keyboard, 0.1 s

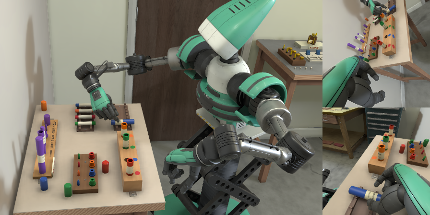R -110 793 1232, 56 82 10, 18 0 -98, 18, tips 15 24 124, 15 70 126, 7 44 74, -10 40 66, -21 39 60. L 103 656 714, -14 98 -11, 66 1 -75, 14, tips 15 -26 125, 15 -67 126, 6 -43 74, -10 -40 66, -22 -39 59. Base. Camera 843, 5 51 86, 100 -9 0

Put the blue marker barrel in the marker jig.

R> f4 x1 L> x1
